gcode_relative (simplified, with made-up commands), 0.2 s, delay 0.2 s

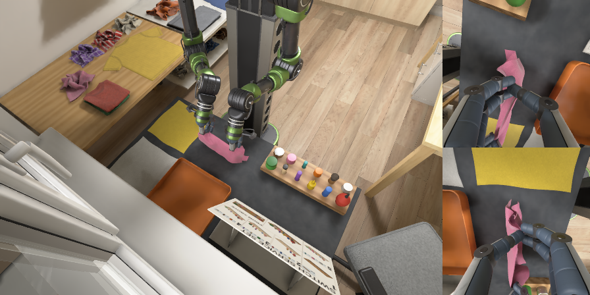R 385 58 117, 0 0 -100, -99 -13 0, 0, tips 0 4 141, 12 16 145, -12 15 146. L 385 209 117, -1 0 -100, 98 20 -1, 0, tips 0 -6 140, 12 -10 144, -12 -9 146. Base. Camera 831 509 1000, -40 -34 -85, -56 83 -7

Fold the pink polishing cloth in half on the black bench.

T1 G91 G1 X10.7 Y-0.2 Z-8.2
T2 G91 G1 X10.8 Y-0.4 Z-8.5
